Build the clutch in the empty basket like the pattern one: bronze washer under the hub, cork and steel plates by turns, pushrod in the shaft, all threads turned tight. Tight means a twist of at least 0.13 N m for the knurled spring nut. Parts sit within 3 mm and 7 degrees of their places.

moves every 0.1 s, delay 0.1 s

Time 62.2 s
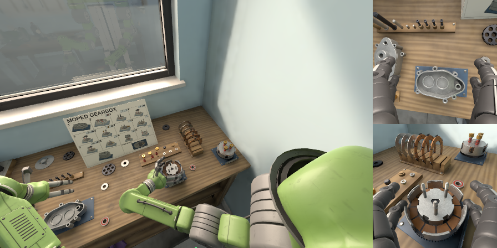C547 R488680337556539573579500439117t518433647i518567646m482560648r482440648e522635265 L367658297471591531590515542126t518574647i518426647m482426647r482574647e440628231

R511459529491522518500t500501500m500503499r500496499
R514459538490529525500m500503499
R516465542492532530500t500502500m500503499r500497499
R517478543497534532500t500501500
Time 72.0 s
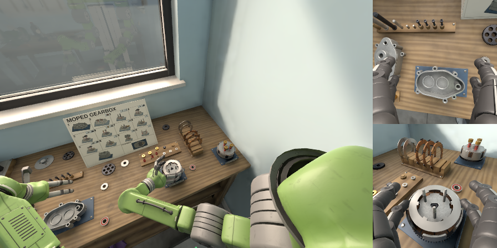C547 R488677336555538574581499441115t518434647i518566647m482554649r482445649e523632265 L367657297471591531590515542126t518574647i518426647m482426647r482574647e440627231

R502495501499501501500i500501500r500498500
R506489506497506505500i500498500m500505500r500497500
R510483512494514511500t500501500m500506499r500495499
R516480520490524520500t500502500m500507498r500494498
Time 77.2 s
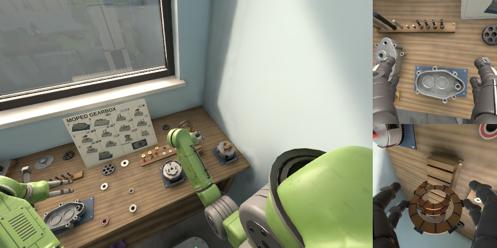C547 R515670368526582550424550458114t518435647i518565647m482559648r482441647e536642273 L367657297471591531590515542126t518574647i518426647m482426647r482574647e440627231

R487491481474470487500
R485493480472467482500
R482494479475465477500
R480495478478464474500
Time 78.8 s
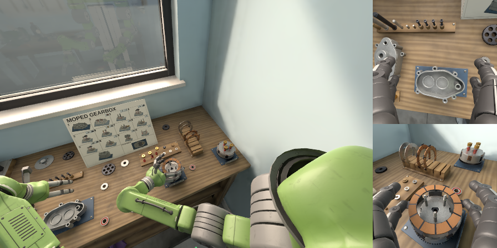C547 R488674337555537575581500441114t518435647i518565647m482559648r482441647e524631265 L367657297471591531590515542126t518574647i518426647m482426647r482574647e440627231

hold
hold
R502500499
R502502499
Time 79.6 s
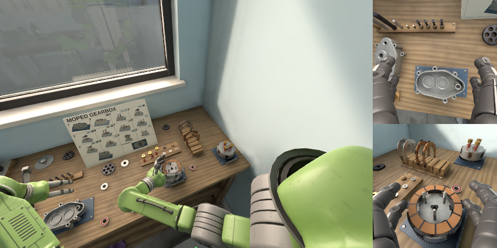C547 R488676337555539574580499440114t518435647i518565647m482559648r482441647e524632265 L367657297471591531590515542126t518574647i518426647m482426647r482574647e440627231

R501509499
R501511499
R501510500
R501507500
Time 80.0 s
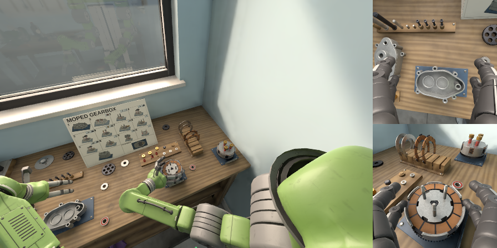C547 R488680337555539574580499440114t518435647i518565647m482559648r482441647e523633265 L367657297471591531590515542126t518574647i518426647m482426647r482574647e440627231

hold
R502501499
hold
hold
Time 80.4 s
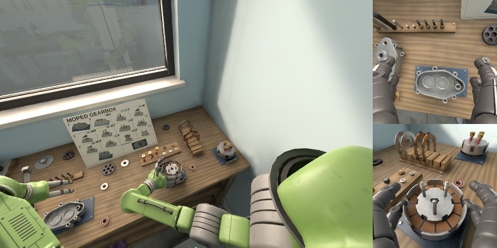C547 R488682337555539574580500440114t518435647i518565647m482559648r482441647e523634265 L367657297471591531590515542126t518574647i518426647m482426647r482574647e440627231

Rm500496501r500504501
Rm500499500r500501500
R501499499m500501500r500499500
R501496500t500498500i500502500m500502500r500499500
R502488503499502501500i500501500r500499500
R503478507497505504500i500499500
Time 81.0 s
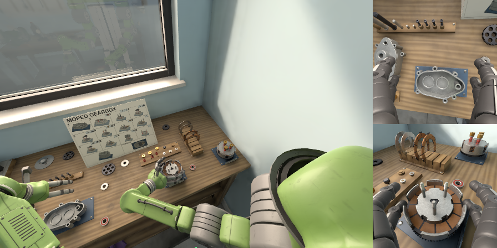C547 R488681337555539574580499440116t518434647i518566646m482560648r482440647e523634265 L367657297471591531590515542126t518574647i518426647m482426647r482574647e440627231

R505467519494513511500t500501500m500503500r500497500
R509460532491522518500i500499500m500503499r500496499
R512461542491529525500m500503499
R514468547492532529500
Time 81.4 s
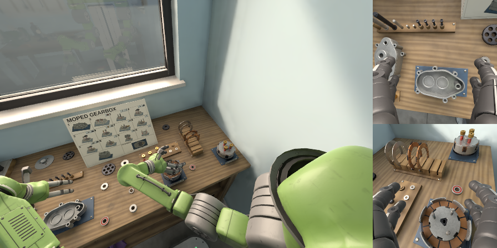C547 R491667346561557555563507423115t518434647i518565647m482563647r482437647e520628271 L367657298471591531590515542126t518574647i518426647m482426647r482574647e440627231

R515480548497534532500r500499500
R516491547502535533500m500501500
R516498545507535533500
R515500542512534532500
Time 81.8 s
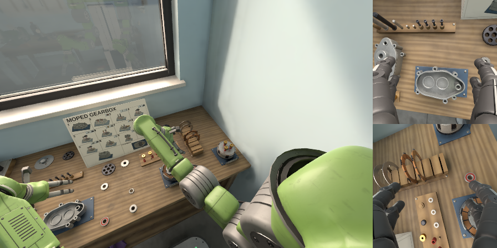C547 R497662368544587524503525403114t518434647i518565647m482565647r482435647e517620293 L368657297471591531590515542126t518574647i518426647m482426647r482574647e441627230

R513503541518534529500
R511507541522535526500
R508512541526535522500
R506516539529534518500e506518498
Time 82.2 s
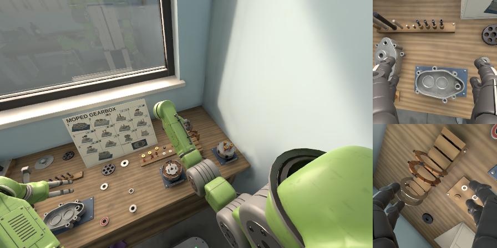C547 R501664384525592531451540422114t518434647i518565647m482565647r482435647e521626299 L367657297471591531590515542126t518574647i518426647m482426647r482574647e440627230

R505519534526529512500
R505520526521522508500
R504515515514512504500
R503510506507505501500
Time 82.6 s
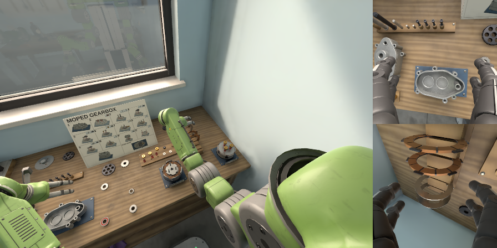C547 R504671398527582550421549463114t518434647i518565647m482565647r482435647e523632299 L368658297471591531590515542126t518574647i518426647m482426647r482574647e441627230

hold
R501502499
hold
hold
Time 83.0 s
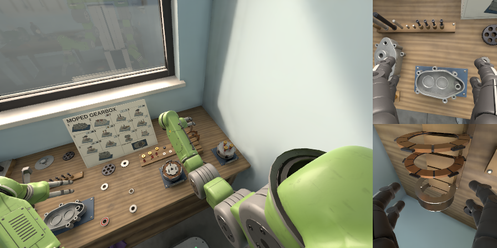C547 R504673399528580552420550466114t518434647i518565647m482565647r482435647e523634299 L367658297471591531590515542126t518574647i518426647m482426647r482574647e441627230

hold
hold
R500499498
R499499498
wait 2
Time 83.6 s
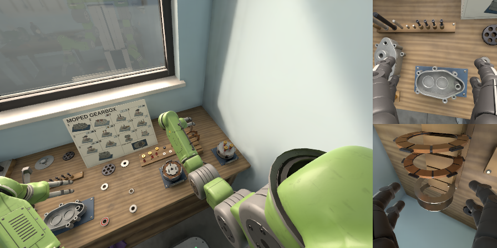C547 R504673399528580552420550466114t518434647i518565647m482565647r482435647e523634299 L367658297471591531590515542126t518574647i518426647m482426647r482574647e440627230

hold
R504503500501500500500
R507509501
R510517503501499500500
R512521504
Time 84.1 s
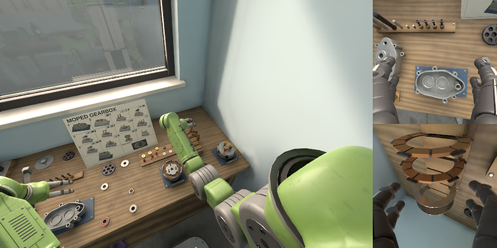C547 R506677400528580553421551466114t518434647i518565647m482565647r482435647e524635298 L367658297471591531590515542126t518574647i518426647m482426647r482574647e441627230

R512519504
R509513503
R505507501
hold
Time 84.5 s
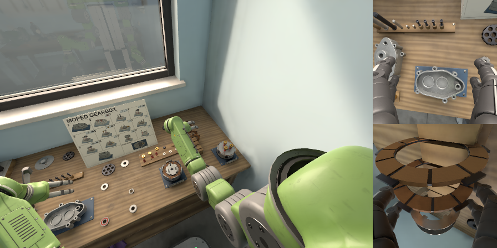C547 R509683401528580554421551466114t518434647i518565647m482565647r482435647e526637298 L367658297471591531590515542126t518574647i518426647m482426647r482574647e440627230

hold
hold
Rm500494501r500506501
hold
Rm500494501r500506501
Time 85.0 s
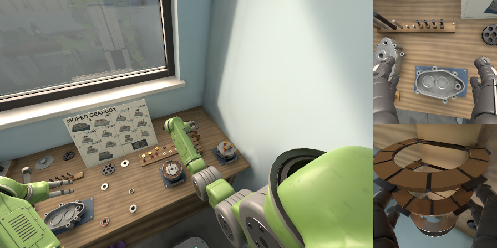C547 R510684401528580554421551466115t518434647i518565647m482562647r482438647e526637298 L367658297471591531590515542126t518574647i518426647m482426647r482574647e441627230

Rm500494501r500506501
Rm500494501r500506501
Rm500494501r500506501
Rm500494501r500506501
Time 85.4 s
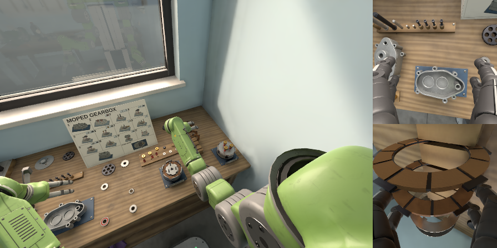C547 R510684401528580554421551466114t518435647i518565647m482555648r482445648e526637298 L367658297471591531590515542126t518574647i518426647m482426647r482574647e440627230

Rm500494501r500506501
Rm500494501
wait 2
R499496499r500506500
R498493498m500495500
R495488496
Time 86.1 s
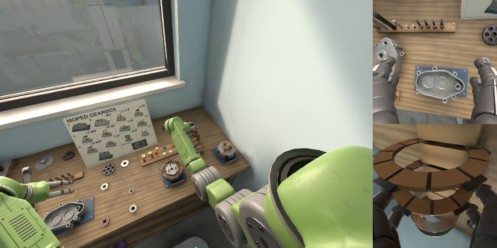C547 R509683401528580554421551466114t518435647i518565647m482553649r482446649e526637298 L367658297471591531590515542126t518574647i518426647m482426647r482574647e440627230

R492484495
R491481495
R491481494
R491479492498498500500
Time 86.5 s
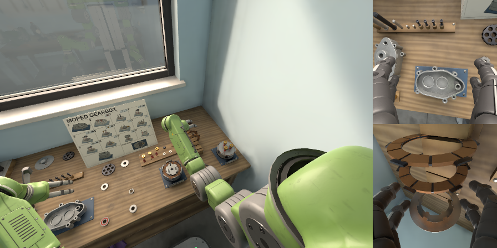C547 R506677400528579554421551466114t518435647i518565647m482554649r482446648e524636298 L367658297471591531590515542126t518574647i518426647m482426647r482574647e440627230

R492477489495495499500
R494472480488487496500
R495468470480478492500
R496468463475471487500
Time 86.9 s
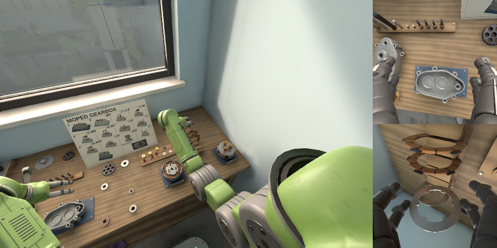C547 R502668394525583550426549455114t518435647i518565647m482554649r482446648e523633297 L368658297471591531590515542126t518574647i518426647m482426647r482574647e441627230

R494472459473466483500
R492481457474465478500
R490489456477465474500
R489494456482465470500
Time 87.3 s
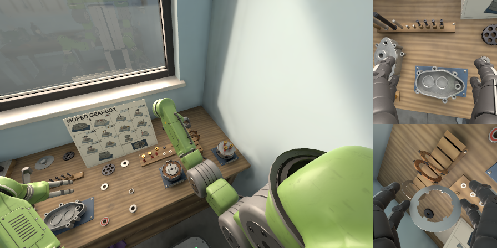C547 R499657378528592529468537413114t518435647i518565647m482554649r482446648e521623297 L367657297471591531590515542126t518574647i518426647m482426647r482574647e440627230

R488497455487465468500
R487502452493466466500
R486508450499466466500
R487520449504465466500
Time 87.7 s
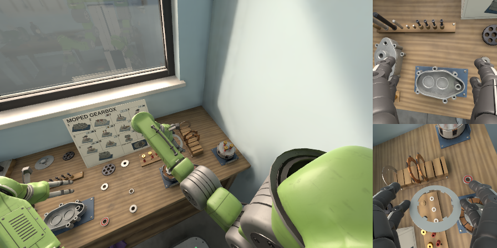C547 R495655359552579532529520406114t518434647i518565647m482554649r482446648e517618285 L368658297471591531590515542126t518574647i518426647m482426647r482574647e441627230

R488530450508466468500
R491536459509472475500
R494536470508480483500
R498530484505489491500
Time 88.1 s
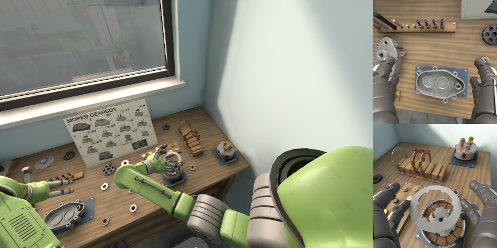C547 R488667340557546568576503435114t518434647i518565647m482554649r482446648e524629266 L367657298471591531590515542126t518574647i518426647m482426647r482574647e440627231

R500521494502496496500
R500510499
hold
hold
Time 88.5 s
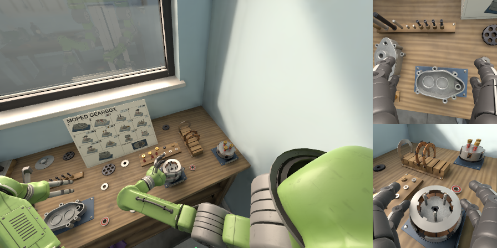C547 R488674337555540573580500440114t518434647i518565647m482554649r482446648e524632265 L367658297471591531590515542126t518574647i518426647m482426647r482574647e440627231

hold
hold
hold
R502499500
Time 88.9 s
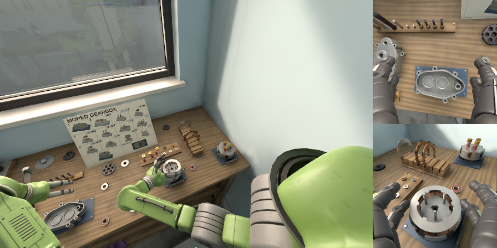C547 R488674337555541573580500440114t518434647i518565647m482554649r482446648e524632265 L367658297471591531590515542126t518574647i518426647m482426647r482574647e440627231

hold
R502500500
hold
hold
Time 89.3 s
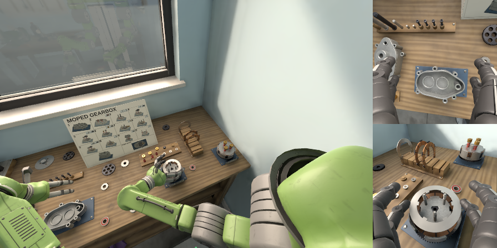C547 R488675337555541573580500440114t518434647i518565647m482554649r482446648e524632265 L367658297471591531590515542126t518574647i518426647m482426647r482574647e440627231

hold
R501500499
R501501499501499500500
R500503499501498499500
R500505499501498499500
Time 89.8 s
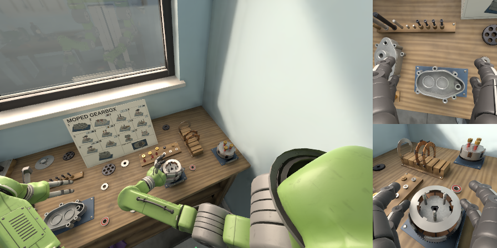C547 R488675337554540574581500441114t518434647i518565647m482554649r482446648e524632265 L367658297471591531590515542126t518574647i518426647m482426647r482574647e440627231

R501504499501499500500
R502503499
hold
hold
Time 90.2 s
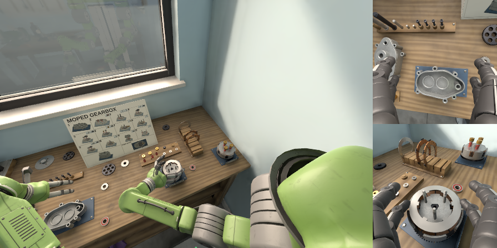C547 R488677337554539575581500442114t518434647i518565647m482554649r482446648e524633265 L367658297471591531590515542126t518574647i518426647m482426647r482574647e440627231

hold
Rm500497500r500503500
Rm500500501r500500501
Rt500499500i500501500m500501500r500499500
Rt500498500i500502500m500502500r500498500
R501498499t500497500i500503500m500503500r500497500
R501495501500501501500t500499500i500501500m500507499r500493499
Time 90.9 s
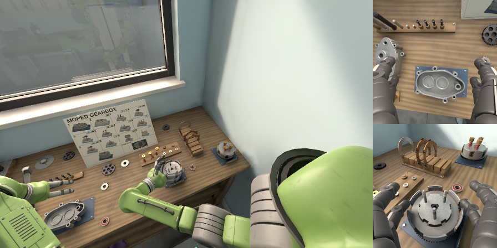C547 R488677337554539575581500442118t518433647i518566646m482555649r482445648e524633265 L367658297471591531590515542126t518574647i518426647m482426647r482574647e440627231

R504489507497507505500t500501500i500499500m500507499r500492499
R509484514493514511500t500503500i500497500m500506498
R515481524490523520500i500498500m500504499r500496499
R519481531490531527500
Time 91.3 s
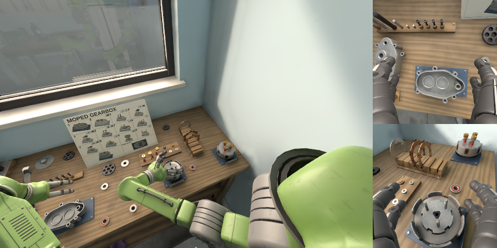C547 R490672340558550564572505431115t518434647i518565647m482563647r482437648e523630267 L367658298471591531590515542126t518574647i518426647m482426647r482574647e440627231

R522482534493535532500
R524486534497536534500m500501499
R524490531502536534500
R523495529508536533500
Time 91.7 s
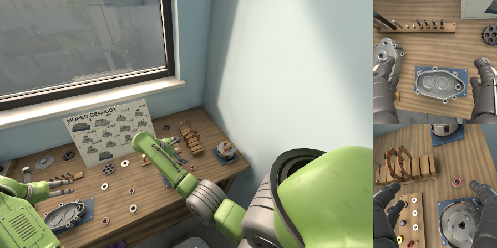C547 R499667354551581530522521405114t518435647i518565647m482564647r482435647e522625279 L368658297471591531590514542126t518574647i518426647m482426647r482574647e441627230

R521500527514535531500
R520502526519535528500
R517504525523535524500
R515505525526535520500e514523490 Le499499501
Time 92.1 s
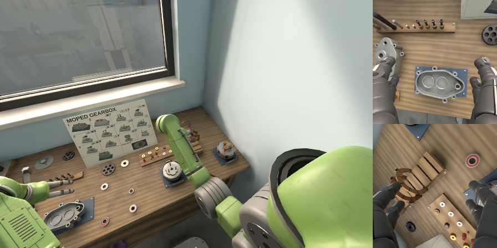C547 R507667365527592529460538417114t518435647i518565647m482565646r482435647e528631284 L367657297471591531590515542126t518574647i518426647m482426647r482574647e440627230

R513508523527532516500
R512510521525528511500
R510511515517519506500
R507509508509510502500
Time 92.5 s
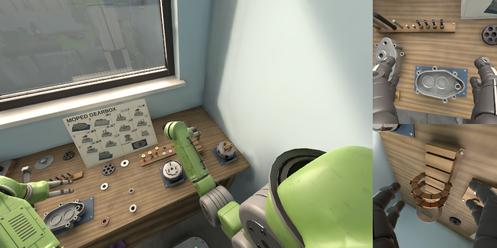C547 R512670376526583550423549459114t518435647i518565647m482565646r482435647e532640280 L367657297471591531590515542126t518574647i518426647m482426647r482574647e440626230

R504506503504503500500
R502501500502500500500
hold
R501499499
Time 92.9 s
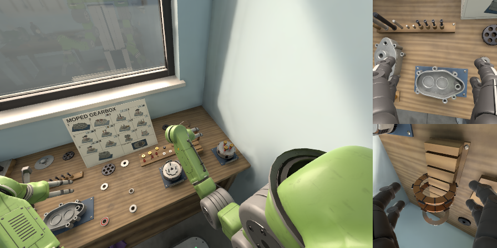C547 R514673377528580553420550466114t518435647i518565647m482565646r482435647e533642279 L367657297471591531590515542126t518574647i518426647m482426647r482574647e440626230

hold
R502503500
R505508501
R510515503
